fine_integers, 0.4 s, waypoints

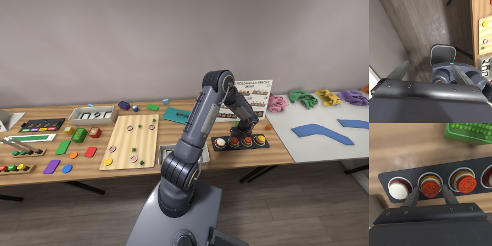R -181 -578 809, 0 0 -100, -93 -36 0, 59. L 334 270 1249, 0 0 -100, 0 -100 0, 110. Base. Head -70 52. Camera -4 -72 1523, 21 -58 -79, -94 -34 0
-18130,-57782,80915,-25848,17828,-75,5863,33360,26987,124911,-31407,4,10,11000,0,0,0,-12243,9068

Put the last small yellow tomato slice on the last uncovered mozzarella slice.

-15234,-57456,84116,-25847,17826,-73,5863,33349,26986,124916,-31418,4,18,11000,4,6,1,-12223,9057
